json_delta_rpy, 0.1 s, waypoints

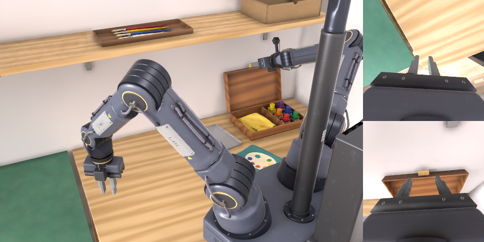R 632 -577 275, 87 -24 -43, -27 -96 0, 62. L 408 377 182, 4 -5 -100, -73 -69 0, 24. Base. Camera -443 749 962, 68 -53 -51, -63 -78 -2

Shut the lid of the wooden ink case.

{"right": {"position": {"x": 21.9, "y": -4.7, "z": -10.0}, "rotation": {"roll": 0.2, "pitch": 0.2, "yaw": 0.0}}, "left": {"position": {"x": 0.2, "y": 0.7, "z": -0.9}, "rotation": {"roll": -0.1, "pitch": 0.0, "yaw": 0.0}}, "base": {"forward": 0.9, "left": 0.0, "turn_left": 0.0}}
